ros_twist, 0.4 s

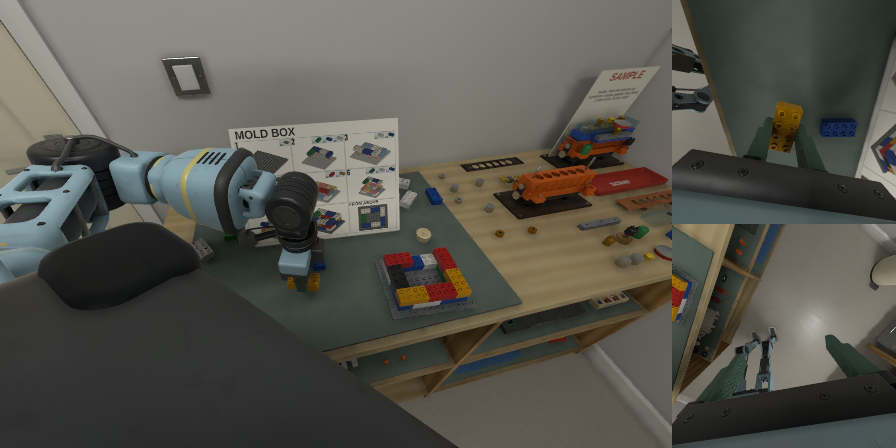R 368 -330 331, 0 0 -100, 0 -100 0, 110. L 353 270 93, 0 1 -100, 89 46 0, 30. Base. Head 33 45. Camera 128 44 565, 59 38 -71, 54 -84 0

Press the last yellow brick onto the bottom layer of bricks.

right_twist: {linear: {x: 0.000, y: 0.000, z: 0.000}, angular: {x: 0.00, y: 0.00, z: 0.00}}
right_gripper: {position: 0.110}
left_twist: {linear: {x: 0.181, y: -0.142, z: 0.004}, angular: {x: -0.01, y: 0.01, z: 0.21}}
left_gripper: {position: 0.000}
cmd_vel: {linear: {x: 0.000, y: 0.000}, angular: {z: 0.000}}
head: {pan: 0.00, tilt: 0.00}
